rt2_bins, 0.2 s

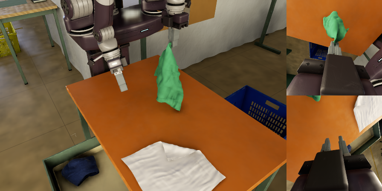R 321 -146 950, 39 7 -92, 86 -37 34, 30. L 350 78 1089, 1 -1 -100, -99 -14 -1, 2. Base. Camera 992 -461 1481, -67 41 -62, 54 84 -3

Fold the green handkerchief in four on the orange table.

0 133 135 132 147 112 102 173 145 127 149 126 126 128 247 128 128 128
